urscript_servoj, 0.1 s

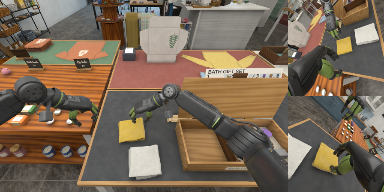R joints 56 20 -61 77 88 -64 -50, 502 19 103, 1 14 -99, 0 99 14, 40, tips 15 19 125, 23 74 125, 6 74 125, -10 40 66, -22 39 59. L joints 52 65 -49 114 87 -68 -16, 434 237 193, -3 5 -100, -54 84 5, 41, tips 15 -19 124, 24 -75 126, 7 -74 125, -10 -40 66, -21 -39 60. Torso joints 464. Base. Head 0 43. Camera 107 2 638, 73 0 -68, 0 -100 0
servoj([0.9829, 0.3558, -1.0643, 1.3401, 1.5395, -1.1129, -0.8704]) # right
rq_move(149) # right
set_thumb([0.015, 0.019, 0.125]) # right
set_index([0.023, 0.074, 0.125]) # right
set_middle([0.006, 0.074, 0.125]) # right
set_ring([-0.010, 0.040, 0.066]) # right
set_little([-0.022, 0.039, 0.059]) # right
servoj([0.9123, 1.1341, -0.8577, 1.9822, 1.5243, -1.1923, -0.2865]) # left
rq_move(147) # left
set_thumb([0.015, -0.019, 0.124]) # left
set_index([0.024, -0.075, 0.126]) # left
set_middle([0.007, -0.074, 0.125]) # left
set_ring([-0.010, -0.040, 0.066]) # left
set_little([-0.021, -0.039, 0.060]) # left
set_torso([0.464])
set_base([0.000, 0.000, 0.0000])
set_head([0.0003, 0.7495])

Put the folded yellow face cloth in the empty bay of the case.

servoj([0.9912, 0.3427, -1.0635, 1.3115, 1.5447, -1.1203, -0.8813]) # right
rq_move(150) # right
set_thumb([0.015, 0.020, 0.125]) # right
set_middle([0.006, 0.075, 0.125]) # right
servoj([0.8328, 1.3568, -0.7868, 2.0911, 1.6082, -1.0794, -0.2309]) # left
rq_move(148) # left
set_middle([0.007, -0.075, 0.125]) # left
set_ring([-0.010, -0.040, 0.065]) # left
